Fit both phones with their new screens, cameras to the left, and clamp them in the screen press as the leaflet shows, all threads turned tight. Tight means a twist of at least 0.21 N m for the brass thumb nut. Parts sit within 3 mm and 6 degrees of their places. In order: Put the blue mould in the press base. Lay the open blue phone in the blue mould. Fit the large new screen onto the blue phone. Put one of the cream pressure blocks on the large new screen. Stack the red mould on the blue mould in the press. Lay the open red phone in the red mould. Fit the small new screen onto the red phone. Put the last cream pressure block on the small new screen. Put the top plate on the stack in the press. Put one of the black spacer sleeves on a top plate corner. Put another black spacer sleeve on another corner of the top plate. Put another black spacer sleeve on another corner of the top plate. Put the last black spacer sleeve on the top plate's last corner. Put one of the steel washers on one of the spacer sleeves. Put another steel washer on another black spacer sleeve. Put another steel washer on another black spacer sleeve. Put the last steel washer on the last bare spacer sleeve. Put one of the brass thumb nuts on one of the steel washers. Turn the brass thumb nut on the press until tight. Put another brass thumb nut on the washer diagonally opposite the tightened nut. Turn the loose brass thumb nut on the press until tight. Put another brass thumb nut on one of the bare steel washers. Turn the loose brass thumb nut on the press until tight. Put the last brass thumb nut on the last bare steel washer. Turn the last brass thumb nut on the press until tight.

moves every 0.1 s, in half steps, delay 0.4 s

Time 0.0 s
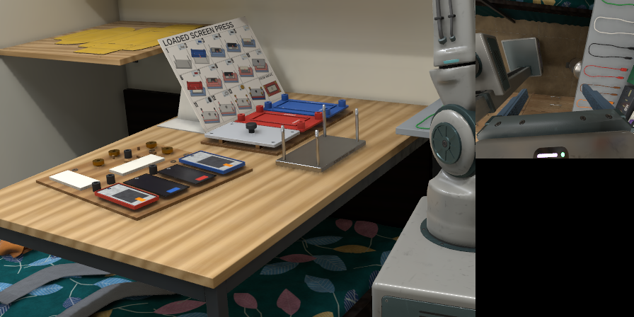C519 R643576614500600500542500591110e583500552

hold
R488494496
R473486489500502500500
R444490477500504500500
R420504466500506500500
R400514460500506500500e594492363
R386520454499508502500
R377520452500510500500
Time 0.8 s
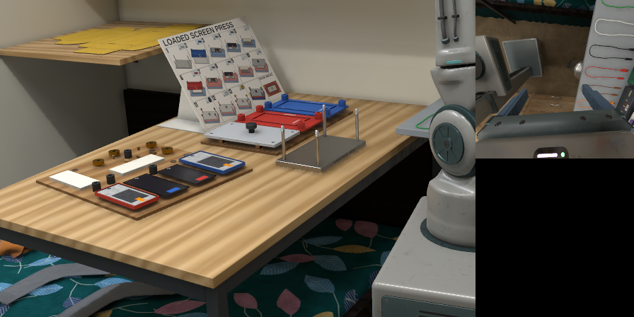C519 R637574612500600500544500590110e585498543

R372522453500508500500
R373522451499508502500
R373524451499508502500
R371526450499508502500
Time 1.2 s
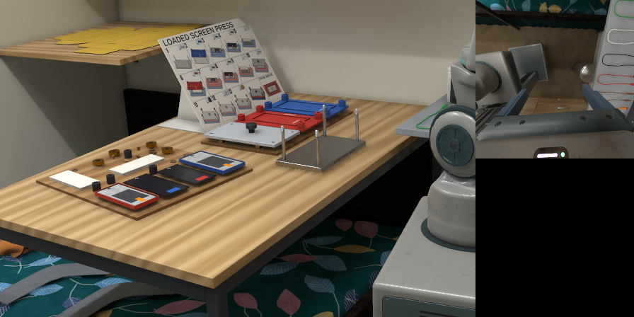C519 R618577604500600500548500588110e599497523

R371524450499508502500
R370524452499508502500
R370524452499508502500
R373524451498508503500
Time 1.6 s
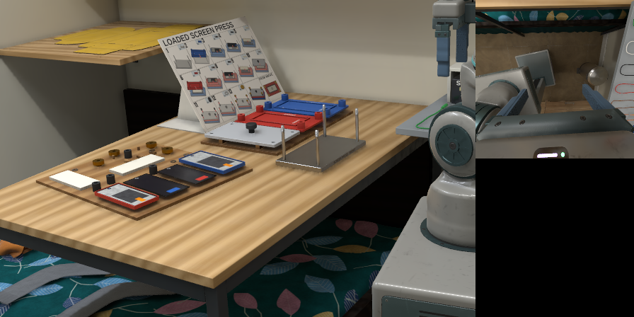C519 R591582594501600501552499585110e606499511

R376524454498508503500
R391522461498508503500
R418516469
R451510482
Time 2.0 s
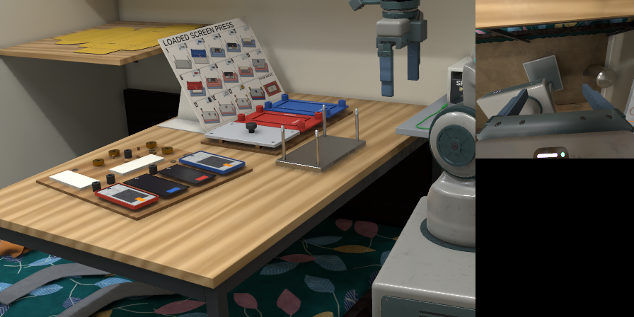C519 R565587584501600501557498582110e606499510

R478504493499502502500
hold
hold
hold
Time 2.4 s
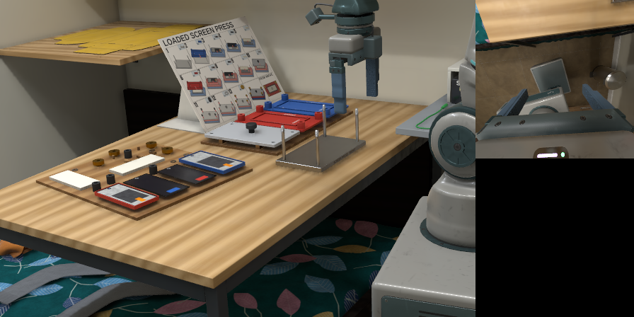C519 R545591576500600501560499580110e599497516

B500500499
B500500494
B500500487
B500500478
B500500471
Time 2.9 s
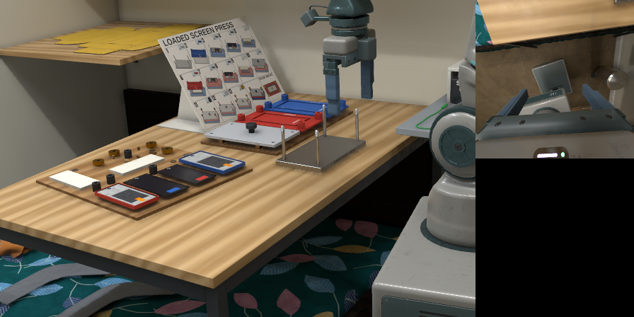C519 R544591576500600500561500579110e599497516

B500500463
B500500457
B500500451
B500500445
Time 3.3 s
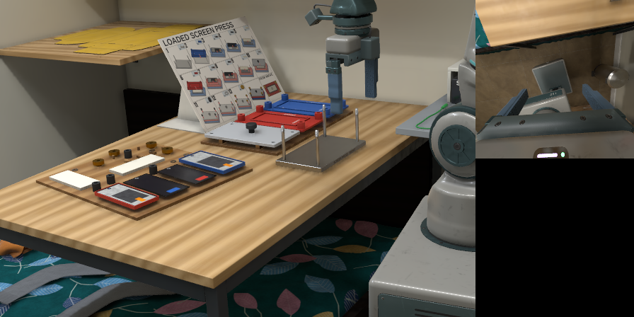C519 R547591578500600500564500577110e599497516

R502500501 B500500439
B500500433
B500500429
B500500425
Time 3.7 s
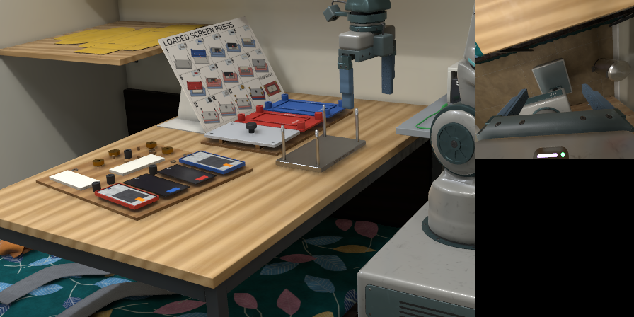C519 R554591584500600500574500568110e598497516

B500500421
B500500417
B500500414
B500500413
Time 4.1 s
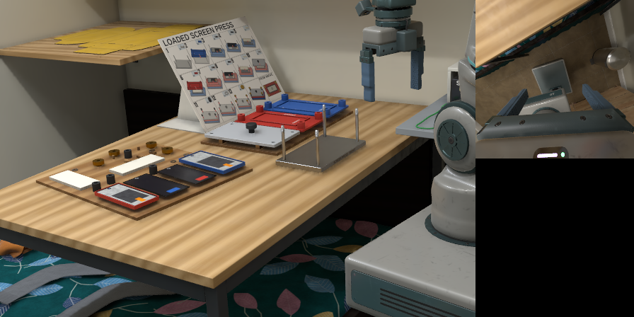C519 R570591593500600500587500550110e598497516

B500500411
B500500411
B500500411
B500500412
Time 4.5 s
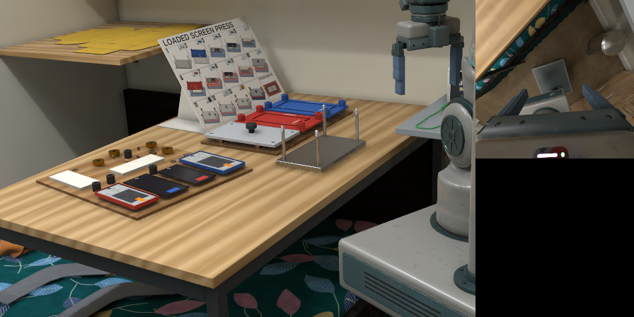C519 R586591597500600500595500531110e597497517

B500500413
B500500415
B500500418
B500500421
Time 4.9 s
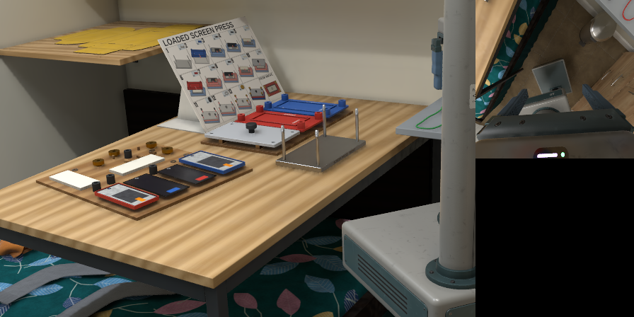C519 R606591598500600500600500506110e596497517

B500500425
B500500430
B500500435
B500500441
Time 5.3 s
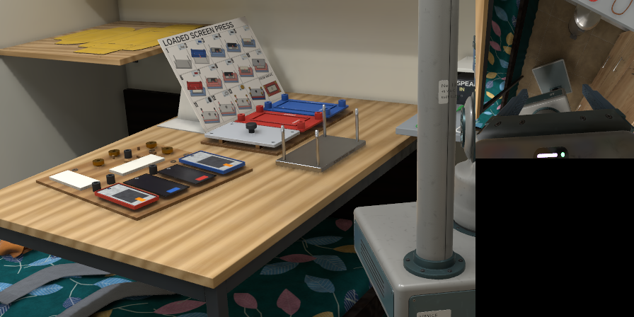C519 R625591594500600500598500481110e596497518

B500500447
B500500453
B500500460
B500500467
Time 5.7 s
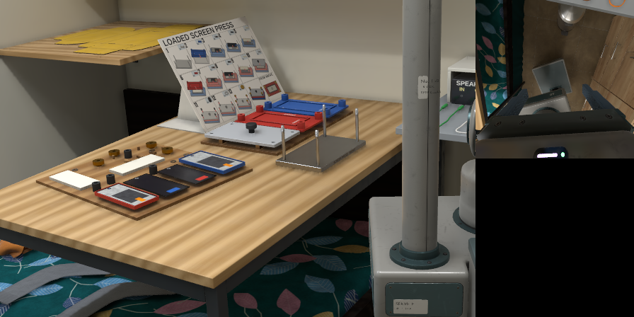C519 R639591588500600500593500462110e596497519

B500500475
R499500502 B500500482
B500500489
B502500495
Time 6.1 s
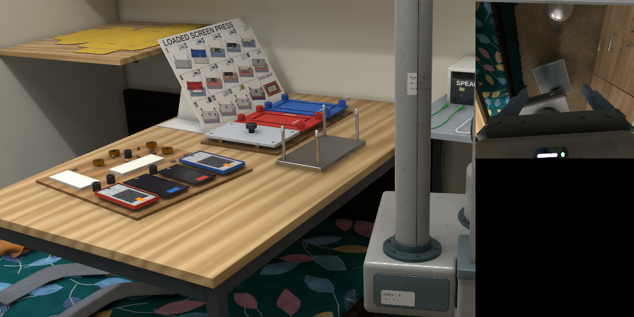C519 R648591582500600500587500451110e596497519

B512500499
B528500501
B542500501
B548500501
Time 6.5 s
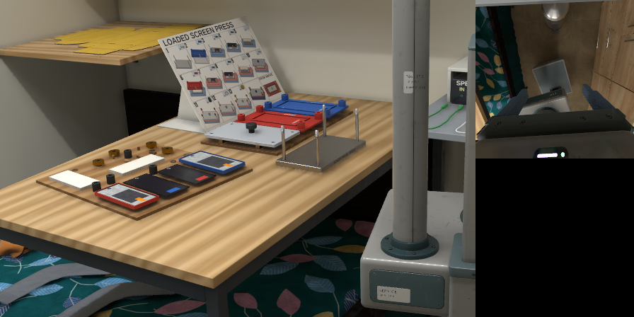C519 R650591580500600500584500446110e596497520

B545500501
B534500501
B517500501
B505500503
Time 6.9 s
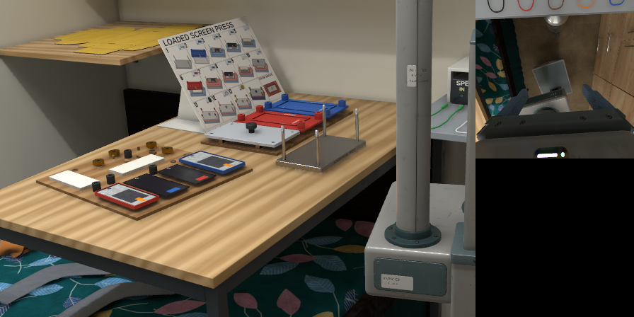C519 R655591592500600500584500446110e599497529

B502500510
B505500520
B509500529
R499500502 B513501537
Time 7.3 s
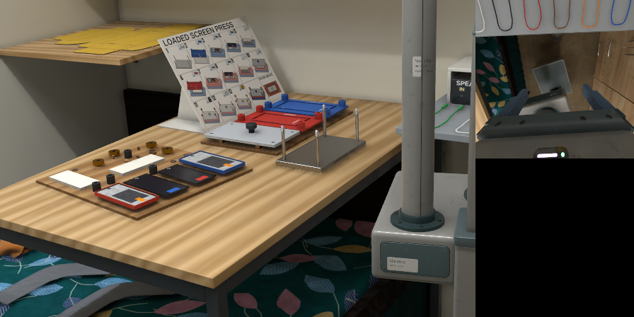C519 R658591603500600500585500447110e604497543

B516501544
B518501551
B520501556
B522501563
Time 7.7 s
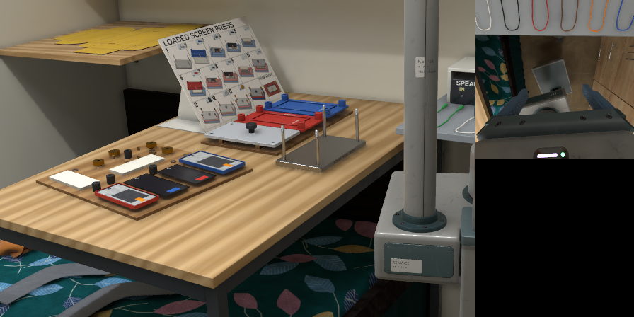C519 R655591608500600500588500452110e605497544

B525502569
R499500502 B527502575
B528502578
R500500500500498500500 B528502580
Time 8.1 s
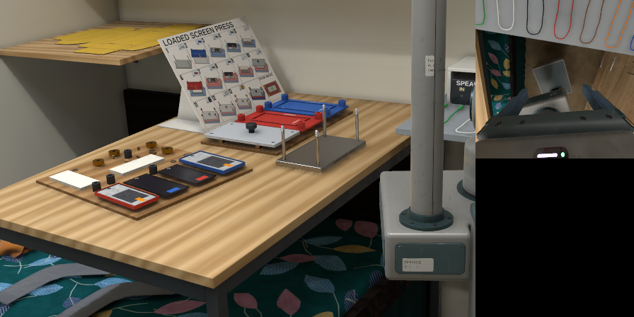C519 R647591622500600500594500466110e606497551

R500500500 B529503583
B530503586
B531503586
B531503585
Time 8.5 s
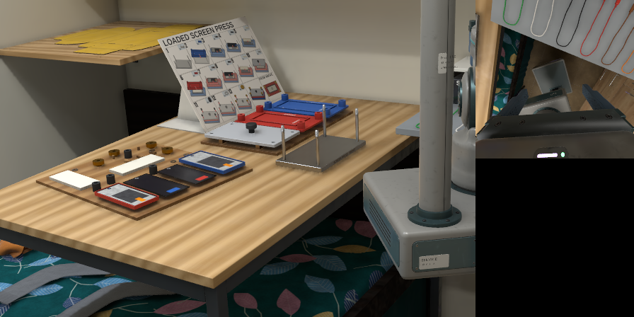C519 R631591640500600500599500487110e607497561

B531503585
B530503583
B529502580
B528502577
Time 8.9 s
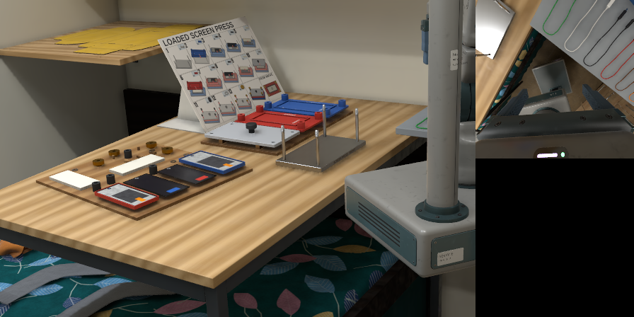C519 R608591655500600500599500513110e605497573

B526502574
B524502570
R501500498 B522502564
B521502558
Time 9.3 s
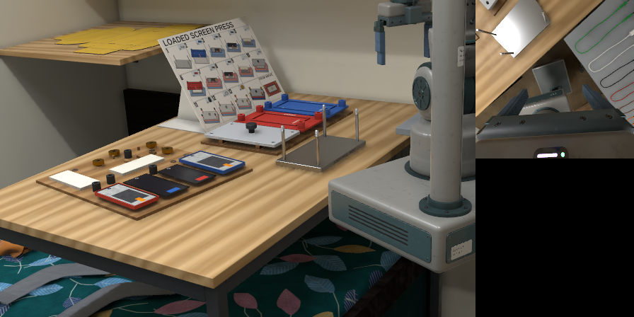C519 R584591664500600500593500536110e600497583

B519502551
B516501543
B513501536
B510501529
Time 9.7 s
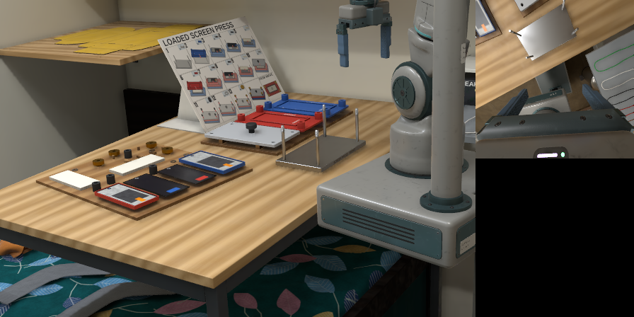C519 R563591667500600500584500554110e595497591

B507501522
R502500501500502500500 B504501513
hold
hold
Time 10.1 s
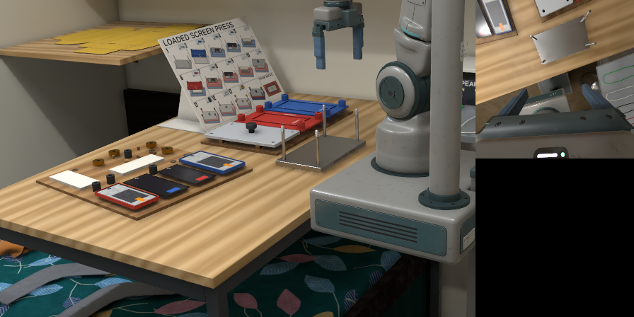C519 R549591667500600500577500564110e590497596

hold
R499494517 B500500500
R499494537500498500500
R496506570500496500500
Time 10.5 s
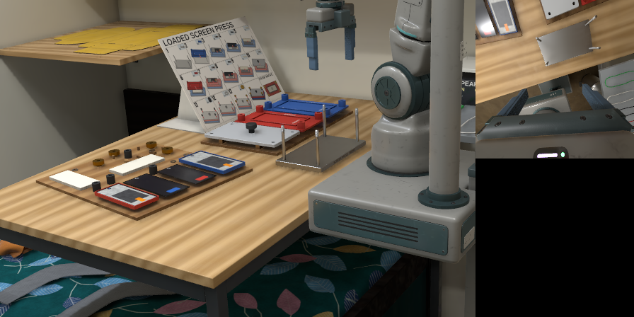C519 R546591666500600500576500565110e588497597

R493524596502494501500
R493536616502494501500
R494542622502494501485
R492546623503492502500
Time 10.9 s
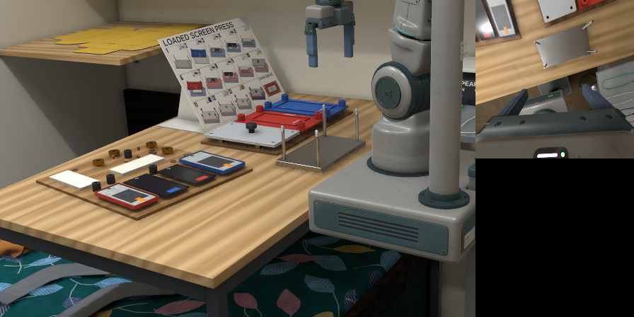C519 R546591674500600500575500567110e584496603

R492546623503492502500
R494546625503494502500
R493546626503494502500
R491546625503492502500
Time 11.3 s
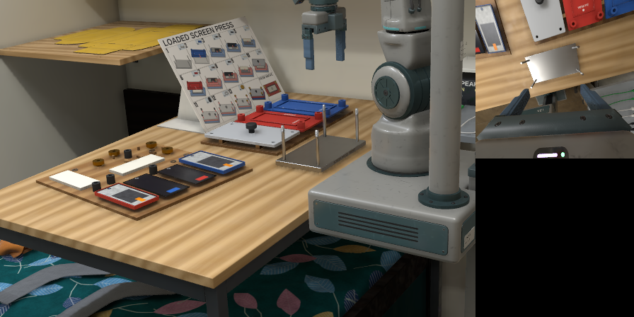C519 R545598695499600500572500569095e573496619

R492544623503492502500
R492544623503494502500
R492546623503494502500
R491546625504494501500
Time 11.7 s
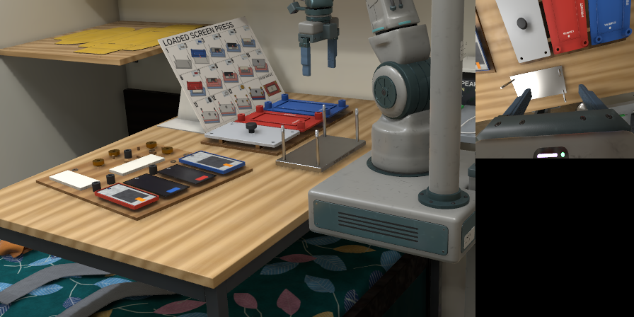C519 R543607721498600501568501573095e561503643

R489546624503492502500
R491544622503492502500
R494544622503494502500
R493540613503494502500
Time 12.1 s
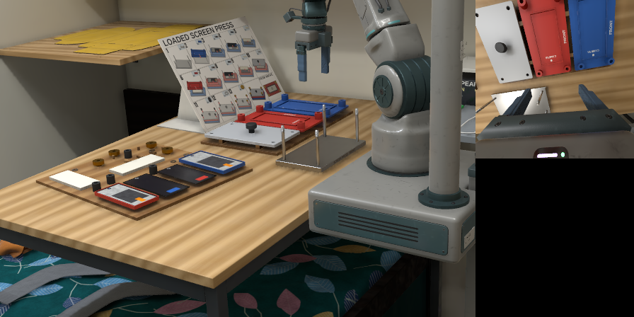C519 R542617747497600502565501576095e556517665

R490538604503494502500
R493530583
R496522560502498501500
R497510533502498501500
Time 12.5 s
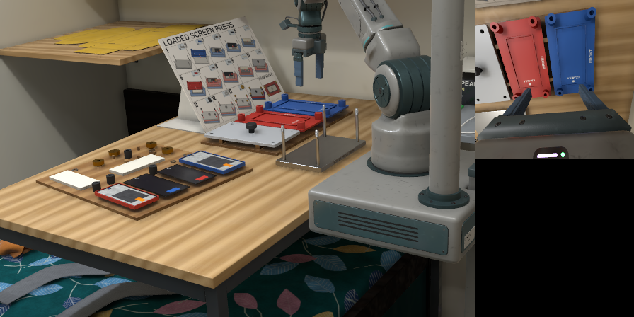C519 R541626772495600503561500579095e555537685

R497504513
hold
hold
R496524502
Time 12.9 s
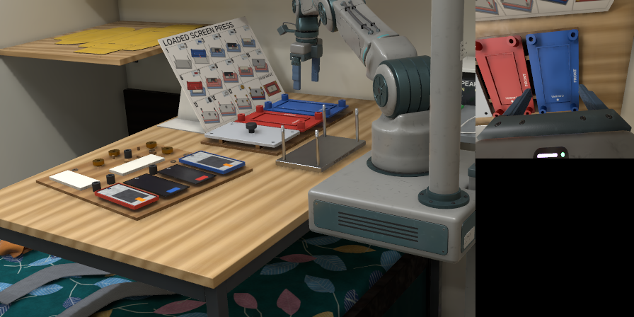C519 R540632788495600503559500581095e557563698

R493548502
R492568501
R493568502
R497554500
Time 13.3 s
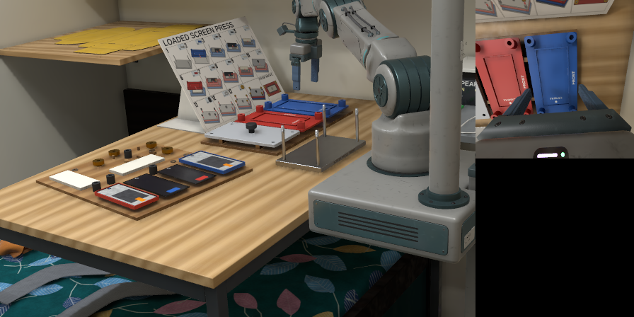C519 R540633788494600504558500581095e558568700

R497532500
R500512500
hold
hold
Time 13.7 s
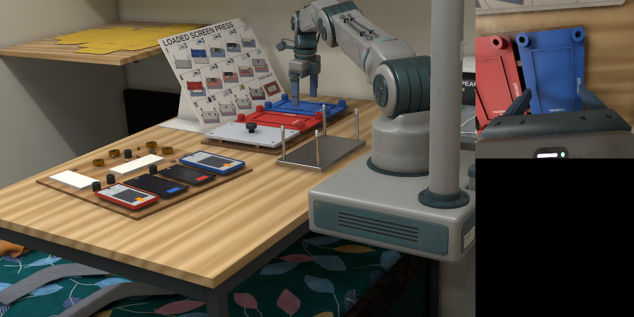C519 R538646789494600504558500581095e557573701

R500500500500500500460
R500500500500500500460
R500500500500500500460
R500500500500500500490
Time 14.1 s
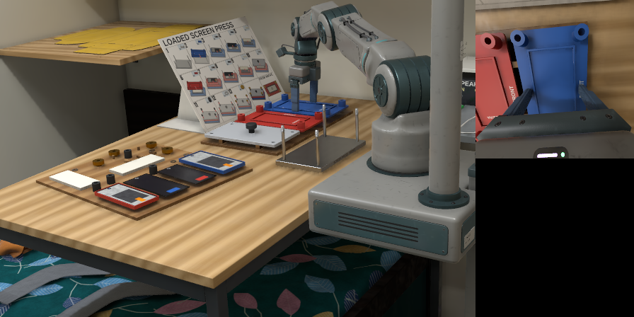C519 R538649789494600504558500581095e557575701

R500500500500500500490
R500500500500500500490
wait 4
R500476497500502500500
R500450490500504500500
R499428469503514500500
R502424443501528498500
R501428414500542500500
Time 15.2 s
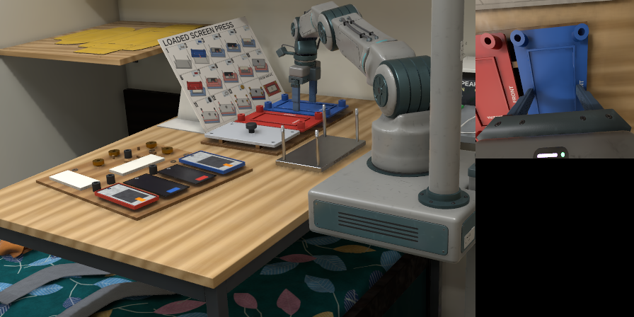C519 R538649789494600504558500581085e557575701

R501438394500550500500
R502444380500556500500
R505446374497560500500
R505454370497562500500
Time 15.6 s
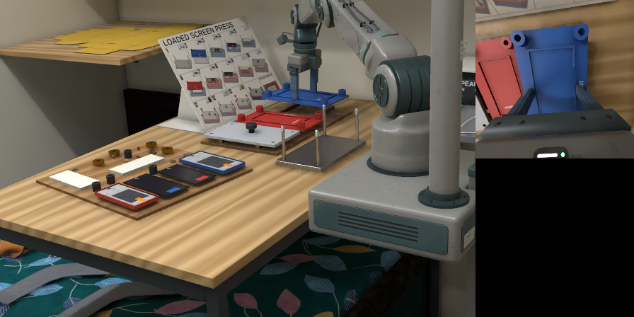C519 R538637783495600505567499574085e554557695

R504462368497564500500
R502466364498564499500
R504468366498564499500
R504470366498564499500
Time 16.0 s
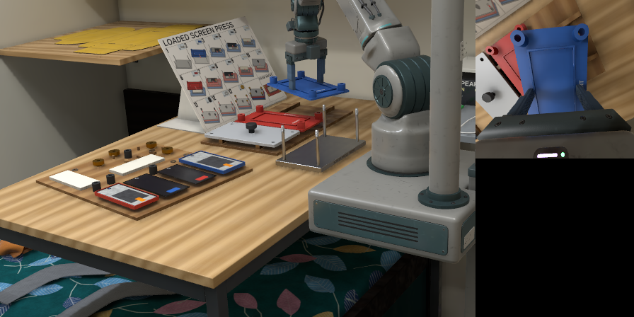C519 R538625759497600507590500543085e550529676

R504470366497566500500
R502470367497564500500
R502472374498560499500
R502478400498548499500
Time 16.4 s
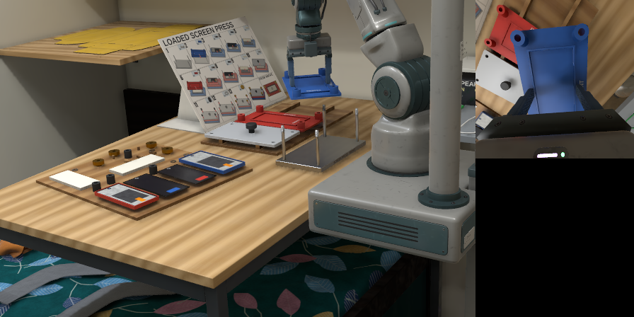C519 R539618731500600508600500498085e548512653

R503484431498534499500
R501492466498518499500
hold
hold
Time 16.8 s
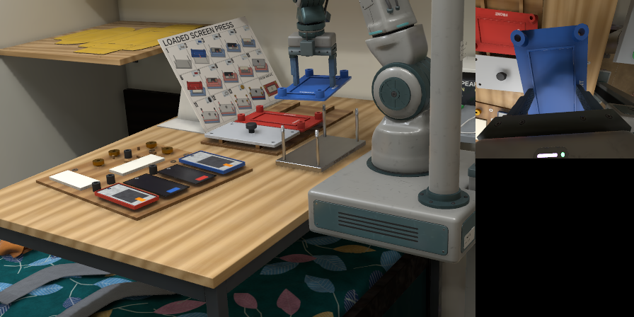C519 R539612704503600507589501454085e555501631

R499498502500500500500
hold
R500504500e497508498
R500520500e497522498
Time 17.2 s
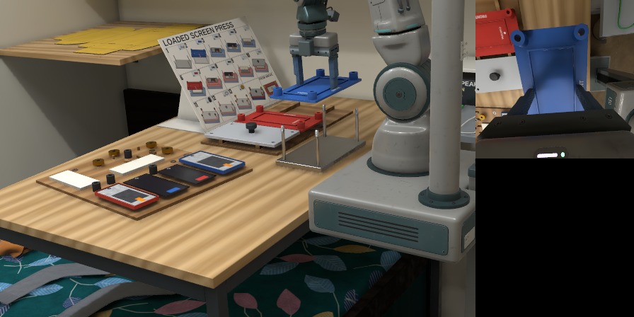C519 R540610694504600506580500440085e561499625

R500538500e497538500
R500548500e496544502
R500552500e495546503
R500546500e499544502
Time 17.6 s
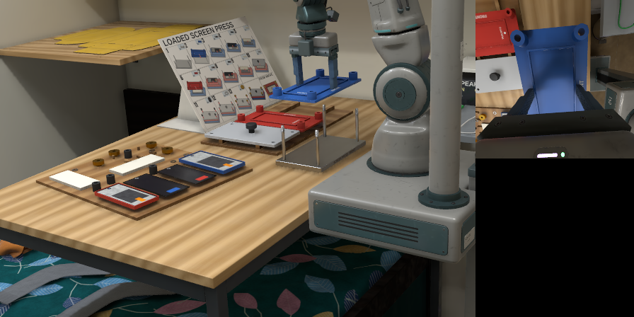C519 R540611695504600506580500440085e560499625

R501534498e505542497
R501516498e511530493
hold
hold
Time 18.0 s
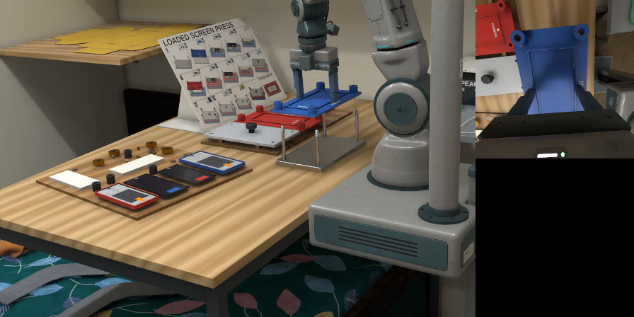C519 R540620695504600506580500440085e559508625

hold
hold
R503500500
R506502499
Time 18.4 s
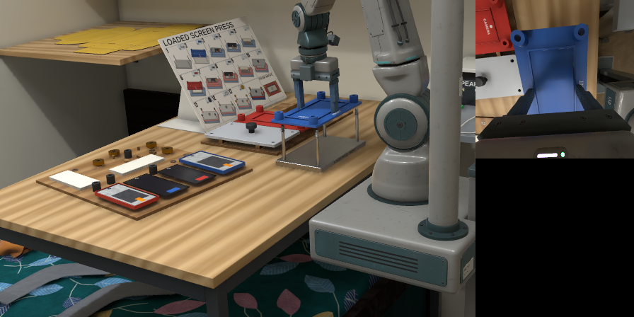C519 R540625694504600506580500440085e560514624

R508506499
R508508499
R506510499
R503512500
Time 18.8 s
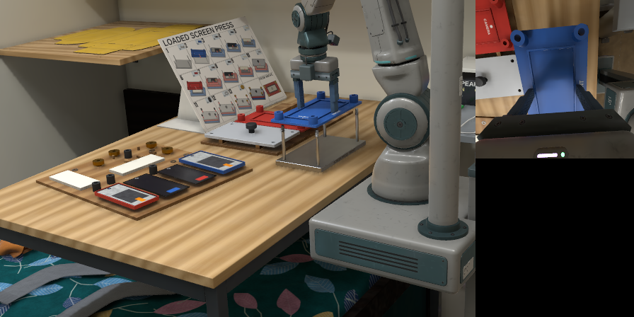C519 R540625694504600506580500440085e560514625

R500512500
R500510500500498500500
hold
hold
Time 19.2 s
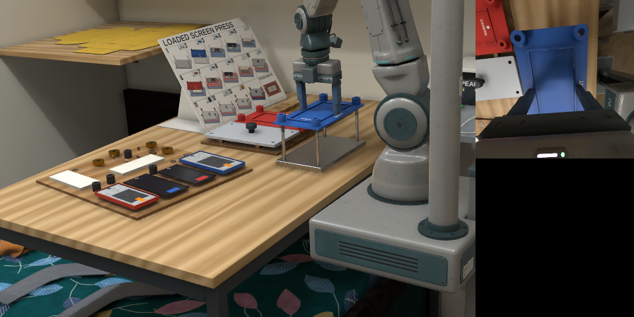C519 R541627694504600506580500440085e560514625

R500498500
hold
R500502500
R500518500
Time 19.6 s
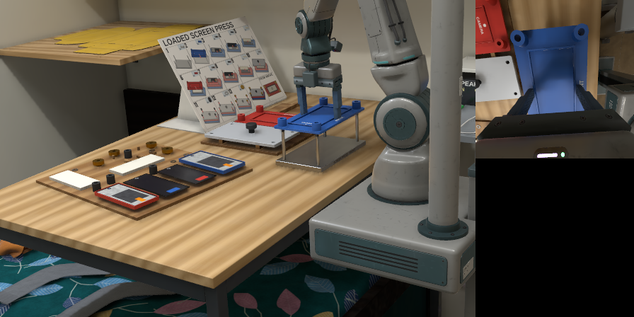C519 R541629694504600506581500441085e558514626

R500538500
R500558500
R500566500
R499568502
R497560500
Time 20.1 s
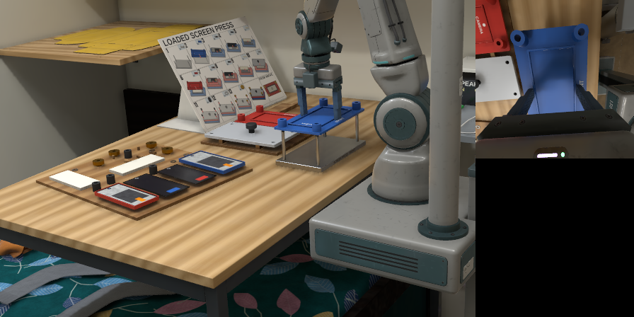C519 R541631694504600506581500441085e557515627

R500544500
R500524500
R500510500500500500500
hold
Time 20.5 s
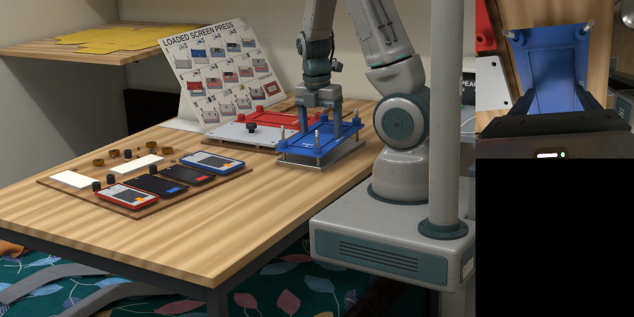C519 R542644694504600505581500441085e549519634

hold
R500504500500500500510
R500504500500500500509
hold
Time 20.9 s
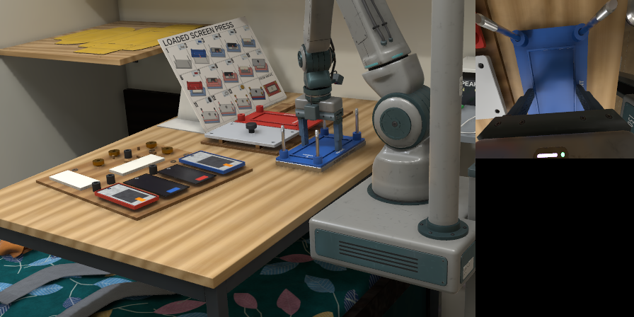C519 R542650694504600505581500441085e546521638

hold
R497500500
R496482499500498500500
R491460498500494500500
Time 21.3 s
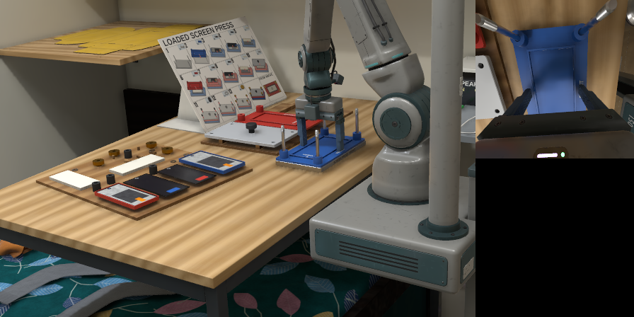C519 R542650694504600505581500441094e546521639

R472442493500482500500
R446436491500468500500
R417438486497452500500
R398442481497442500490
R389448479497436500500
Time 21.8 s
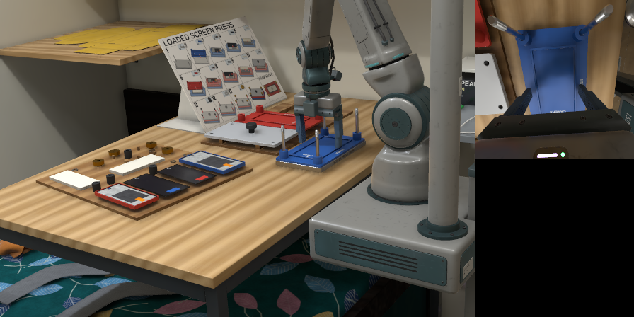C519 R541646694504600505582500442094e548519636

R386454477497432500500
R386470477496432499500
R385490478496432499500
R384516480497432500500
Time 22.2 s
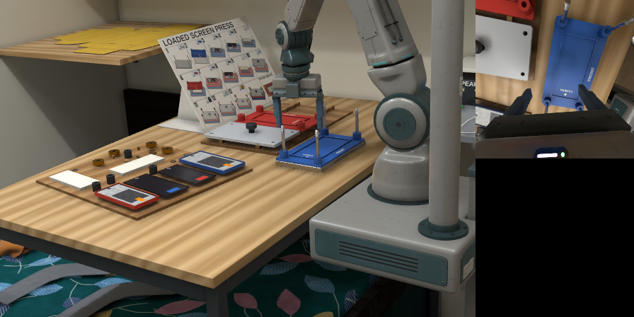C519 R525633691502600505596500470093e552516628

R385534478497434500500
R392544479497436500500
R401544481497440500500
R424534486497456500500
